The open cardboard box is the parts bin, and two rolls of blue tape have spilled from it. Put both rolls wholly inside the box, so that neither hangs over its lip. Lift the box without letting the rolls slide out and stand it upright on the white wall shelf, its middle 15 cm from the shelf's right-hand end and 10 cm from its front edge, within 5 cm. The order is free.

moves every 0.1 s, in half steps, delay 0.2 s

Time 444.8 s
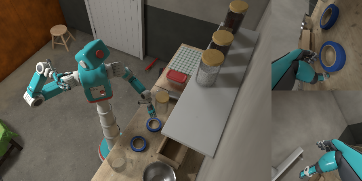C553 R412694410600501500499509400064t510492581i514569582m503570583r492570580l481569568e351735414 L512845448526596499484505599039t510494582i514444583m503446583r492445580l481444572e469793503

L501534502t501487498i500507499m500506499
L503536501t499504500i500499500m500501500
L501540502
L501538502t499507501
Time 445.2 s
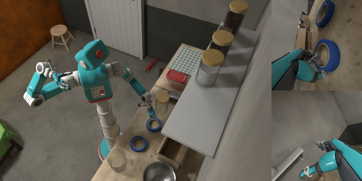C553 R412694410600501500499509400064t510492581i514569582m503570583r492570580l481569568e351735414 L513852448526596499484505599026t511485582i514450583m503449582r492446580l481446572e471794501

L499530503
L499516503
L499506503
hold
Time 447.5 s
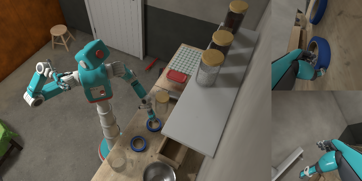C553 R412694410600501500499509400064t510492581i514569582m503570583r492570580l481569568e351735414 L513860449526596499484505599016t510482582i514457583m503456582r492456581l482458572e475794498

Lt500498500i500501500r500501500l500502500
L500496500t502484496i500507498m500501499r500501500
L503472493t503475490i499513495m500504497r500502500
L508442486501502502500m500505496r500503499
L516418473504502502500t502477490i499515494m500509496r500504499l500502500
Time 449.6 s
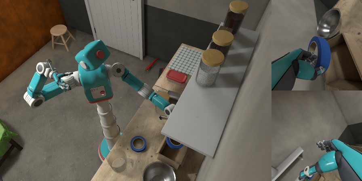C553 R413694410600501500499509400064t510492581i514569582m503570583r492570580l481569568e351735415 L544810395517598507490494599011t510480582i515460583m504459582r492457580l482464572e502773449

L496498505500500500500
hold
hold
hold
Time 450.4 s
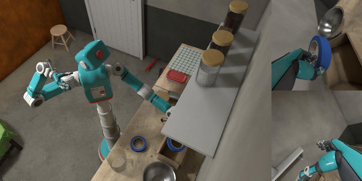C553 R413694410600501500499509400064t510492581i514569582m503570583r492570580l481569568e351734415 L545810392517598507491494599011t509480582i515460583m504459583r493457580l482464572e501767444

R499530503e504534495 L495528503e498532497
R498540501e502544496 L495538503e500540496
R497550502e499552498 L495548503e499540494
R497554502e496554498 L495550503e499538494
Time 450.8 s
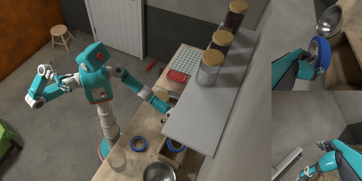C553 R413699410600501500500509400064t510492581i514569582m503570583r492570580l481569568e351738414 L545815392517598507491494599011t510480582i515460583m503459583r493457580l482464572e501771444

R498548504e499548498 L495544503e500540496
R498542504e502544496 L496540505e501544497
R498540504e502544496 L496538505e499546498
R497538502e504542495 L496536505e500546500
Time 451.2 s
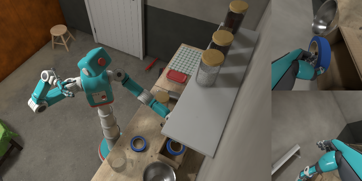C553 R413711410600501500499509400064t510492581i514569582m503570583r492570580l481569568e350751414 L545827392517598507491494599011t510480582i515460583m503459583r493457580l482464572e501783443

R497540502e502542496 L496538505e499544498
R498540504e502542496 L496536505e501542497
R498536504e502540496 L495534503e501542497
R497538502e502540496 L495536503e502542499
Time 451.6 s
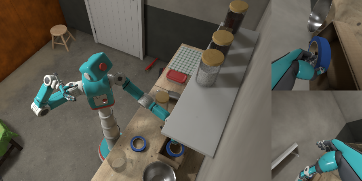C553 R413719410600501500499509400064t510492581i514569582m503570583r492570580l481569568e351757414 L545834392517598507490494599011t510480582i515460583m503459583r493457580l482464572e501791444

R498540501e502542496 L495538503e501542497
R499540503e502542496 L496538505e501542497
R498538504e502540496 L496536505i498518491e501542497
R498536504e504538495 L498532504e502542499
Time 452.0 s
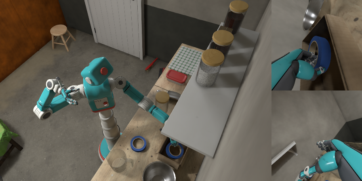C553 R413728410600501500499509400064t510492581i514569582m503570583r492570580l481569568e351768413 L545844392517598507491494599011t510480582i515460583m503459583r493457580l482464572e501802444

R498538504e504542495 L498536504e502544499
R498540504e504544495 L495540503e501546497
R498536504e504540495 L495534503e500544500
R498526504e507532493 L497522502e503542501
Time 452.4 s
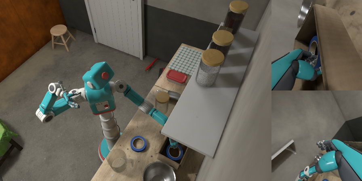C553 R413735410600501500499509400064t510492581i514569582m503570583r492570580l481569568e351774413 L545851392517598507491494599011t510480582i515460583m503459583r493457580l482464572e502810445

R498514504e507520493 L498512504e502526499
hold
Lr499504499
hold
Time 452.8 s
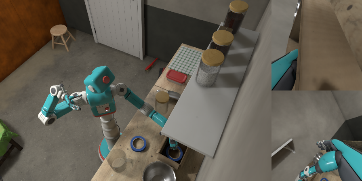C553 R412740410600501500500509400064t510492581i514569582m503570583r492570580l481569568e352780412 L545856392517598507491495599011t510481582i515460583m503459582r493457580l482464572e502819445

hold
L495502503t502476490i499513494m500506498r500503499
L495504503t500491498i499505499m500502500r500501500
Lt500501500i500499500m500499500r500499500l500499500
L498494504t499503500i499497500m500496500r500496500l500496500
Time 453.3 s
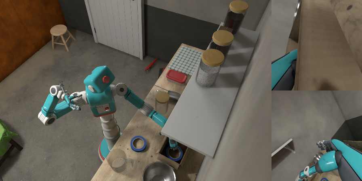C553 R412740410600501500500509400064t510492581i514569582m503570583r492570580l481569568e352780412 L545856392517598507491495599011t510481582i515460583m503459582r492457580l482464572e502819445

L498466504t499504499i500495499m500494499r500494500l500495500
L495436503t500508499i500489499m500490500r500489500l499487500
L493408504t500506500i500491500m500493500r500493500
L485394507499504498500t500503500r500498500l500491500
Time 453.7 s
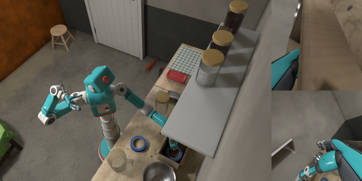C553 R413740410600501500499509400064t510492581i514569582m503570583r492570580l481569568e352780412 L545854392517598507491495599018t510484582i515458583m503456582r492454580l482461572e502818446

L454412517496514498500i499499500l501495500
L421442528493524497500l501497500
L395476540490536495500
L379504545487544494500
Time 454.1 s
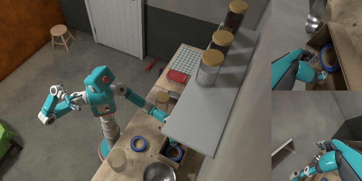C553 R413740410600501500499509400064t510492581i514569582m503570583r492570580l481569568e352780412 L541835393518598505495496600031t510490582i514449583m503449582r492448580l481449572e504817448

L378530546486550492500
L385546543486554492500
L397556538484556493500
L406560535484556493500
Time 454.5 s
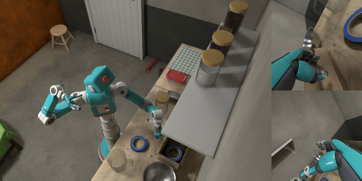C553 R412740410600501500500509400064t510492581i514569582m503570583r492570580l481569568e352780412 L518834401522597491524504597030t510489582i514450582m503449582r492449580l482448572e500830461

L422554530485548495500
L438544525488538496500e459524537
L462526514493524497500
L485510507
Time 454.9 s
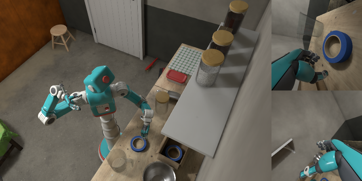C553 R412740410600501500500509400064t510492581i514569582m503570583r492570580l481569568e352780412 L498846408520594472560511580030t510489582i514450582m503449582r492449580l482448572e491839475

hold
hold
hold
L499512503t500502500i500498500m500498500r500498500l500498500
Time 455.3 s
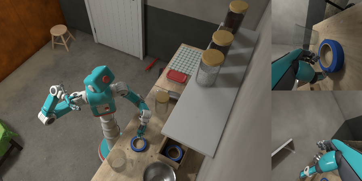C553 R412740410600501500499509400064t510492581i514569582m503570583r492570580l481569568e352780411 L493849409518593467568513572030t510489582i514450582m503449582r492449580l482448572e488841478

L499528503
L499538503l500498500
L499538503
L499534503498500501500
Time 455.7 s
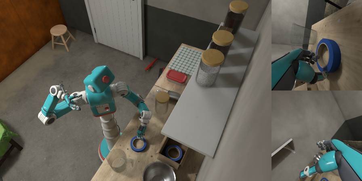C553 R412740410600501500499509400064t510492581i514569582m503570583r492570580l481569568e352780412 L493853410518593467568513573033t510491582i514448582m503447582r492448580l482446572e487841478

L499526503
L499514503
hold
hold
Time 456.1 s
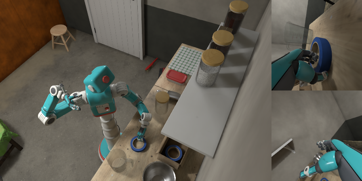C553 R412740410600501500499509400064t510492581i514569582m503570583r492570580l481569568e352780412 L493859410518592466568513572034t510491582i514448582m503447582r492447580l482446572e484842480

hold
L501502502t500494500i500505500m500505500r500505500l500504500
L500504500
Ll500504500
L499500503t500496500i500504500m500505500r500504500l500504500
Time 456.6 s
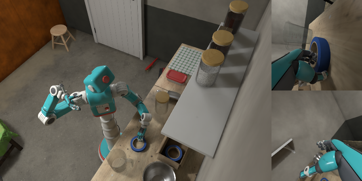C553 R412740410600501500499509400064t510492581i514569582m503570583r492570580l481569568e352780412 L493860410518593466568513573030t510489582i514450582m503449583r492449580l482447572e484842480

L499500503t500496500i500504500m500505500r500504500l500504500
Li500504500r500504500l500504500
Lt500496500i500504500m500505500r500504500l500505500
Lt500496500i500504500m500505500r500504500l500505500
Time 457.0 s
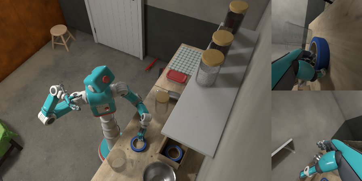C553 R412740410600501500499509400064t510492581i514569582m503570583r492570580l481569568e352780412 L493861410518593466568513572019t510484582i514455582m503455583r492455580l482452572e484843480

Lt500498500i500504500r500499500l500505500
Lt500501500i500504500m500504500r500499500l500505500
L501500502t501492498i500502499m500501499r500501500l500505500
L501496502500498500500t502479493i500508497m500504498r500502499
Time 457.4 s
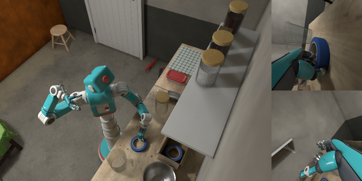C553 R412740410600501500499509400064t510492581i514569582m503570583r492570580l481569568e352780412 L493860409518592466568513572014t510483582i514458583m503459583r492456580l482458572e484843480

L507472500500496500500t504469485i499513494m500506496r500504499
L515444498500492500500t504470484i499515493m500509496r500504499
L530422491502484499500i499517492m500511495l500501500
L545410486503476501500t502473485i501519492m501511495r500505499e541478453
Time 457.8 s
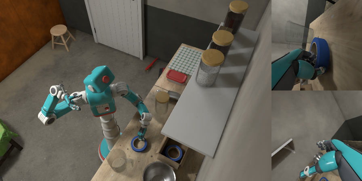C553 R412740410600501500499509400064t510492581i514569582m503570583r492570580l481569568e352780412 L494857409518593467566513574011t511479582i513458583m502459583r492456580l482462572e484842480

L561410481504468502500i501520491e547470443
L573416478507462503500i495517492
L581420475506458501500
L586424475506458501500
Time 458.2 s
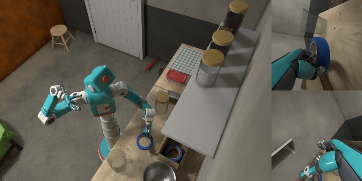C553 R412740410600501500499509400064t510492581i514569582m503570583r492570580l481569568e352780412 L505839406523594474551511585010t512480582i515459583m503460583r492457580l482463572e493838472

L589438473506460501500
L592454471506464501500
L595474471503470501500
L594492472503476501500
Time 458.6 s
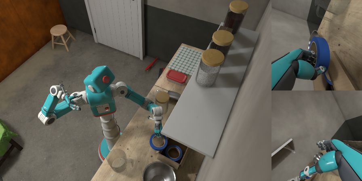C553 R413740410600501500499509400064t510492581i514569582m503570583r492570580l481569568e352780412 L524825400528595486523507597011t512480582i517459582m503460582r492457580l482463572e503826461

L580502476502482499500t500471484m500509496r501506498
L559506482502488499500
L531506490
L508502497
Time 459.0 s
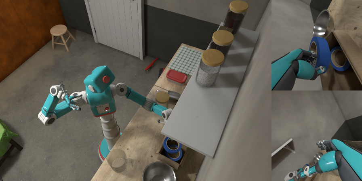C553 R413740410600501500499509400064t510492581i514569582m503570583r492570580l481569568e352780412 L543824394529596493507505600011t511480582i517459582m503460583r492457580l482463572e507815452

L497498502499500498500
hold
hold
L498524501
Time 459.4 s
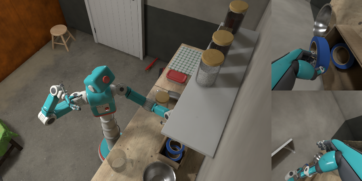C553 R413740410600501500499509400064t510492581i514569582m503570583r492570580l481569568e352780412 L545824393529595494505505600011t511480582i517459582m502460583r493457580l482463572e507812450

L498550501
L497572502
L497584502i496518492m501510495r500506498
L497582502
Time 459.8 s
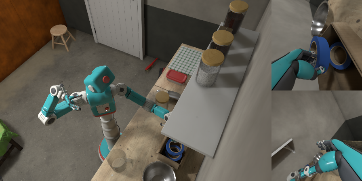C553 R413740410600501500499509400064t510492581i514569582m503570583r492570580l481569568e352780412 L546831393529595494505505600011t511480582i517459582m502460583r493456580l482463572e506815451

L497568502
L497548502
L498532504
L498516504
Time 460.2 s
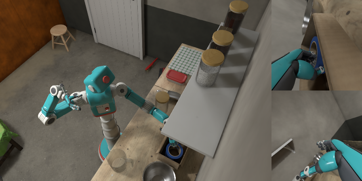C553 R413740410600501500499509400064t510492581i514569582m503570583r492570580l481569568e352780412 L546848393529595494505505600011t511480582i515459583m503460583r492456580l482463572e504821452

hold
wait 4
L497496502
hold
hold
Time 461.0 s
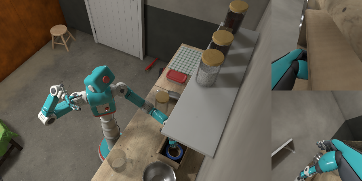C553 R413740410600501500499509400064t510492581i514569582m503570583r492570580l481569568e352780412 L546851393529595494505505600010t511480582i515459583m503460583r492457580l482463572e503822452

L497498502
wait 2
L497500502t500484494i498509496m500505498r500503499
L498504504t501500500i500501500m500501500r500501500
Lt500502500i500498500m500498500r500498500l500498500
L497494502t500503500i501496500m500495500r500495500l500495500
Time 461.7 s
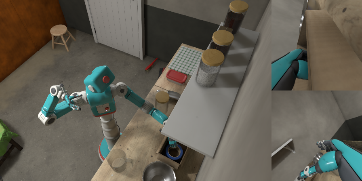C553 R413740410600501500499509400064t510492581i514569582m503570583r492570580l481569568e352780412 L545851393529595494505505600011t511481582i515459583m503460583r492457580l482463572e503822452

L497470502497496499500t499509500i501489500m500489500r500490500l500486500
L497442502496492500500t499511499i500488500m500489500r500490500l500485500
L493418504491484501500t499507500i499492500r500494500
L489410505485476502500m499497500l501494499
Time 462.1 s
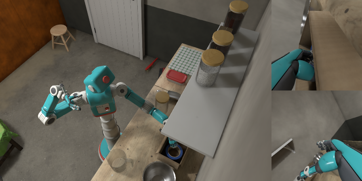C553 R413740410600501500499509400064t510492581i514569582m503570583r492570580l481569568e352780412 L545848393530595493503506600024t511487582i516452583m503453583r492450580l481455573e503822452

L477430505479468504500i499500500m499499500r499500500e493514504
L469458503477460505500t500499500
L462480503474456504500l500499500
L461492501474456504500
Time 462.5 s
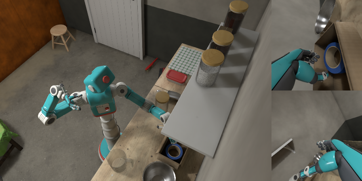C553 R413740410600501500499509400064t510492581i514569582m503570583r492570580l481569568e352780412 L542832393529595488484517597035t510492582i514447583m503447583r492446580l482446572e504822454

L459498502473456505500
L459502502473456505500
L459504502473456505500
L462506503474456504500
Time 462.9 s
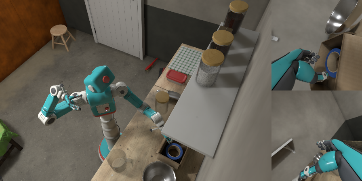C553 R412740410600501500499509400064t510492581i514569582m503570583r492570580l481569568e352780412 L534831393531593480454534582034t510491582i514447583m503447583r491446580l482445572e497831456

L466504502478462502500
L473502503482472502500
L485500502489484502500
hold
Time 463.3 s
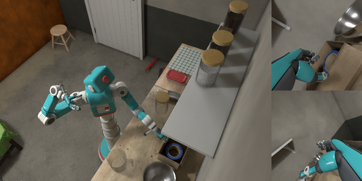C553 R412740410600501500499509400064t510492581i514569582m503570583r492570580l481569568e352780412 L526832393536589473431545556034t510491582i514447583m503447583r491446580l482445572e485839453

hold
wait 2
L499500503
L502502503
hold
